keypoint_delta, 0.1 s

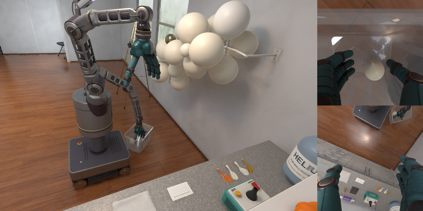R -71 393 985, -1 100 0, 64 1 77, 202, tips 0 -119 232, 37 116 235, 0 116 235, -37 116 235. L -137 1640 1812, 1 100 0, -42 0 -91, 118, tips 0 75 232, 37 -72 235, 0 -72 234, -37 -72 235. Camera 1774, 4 51 86, 100 -9 0

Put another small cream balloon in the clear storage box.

R500500500t500500500i500500500m500500500r500500500 L500489500495499492503499509t500505500i500494500m500495500r500495500
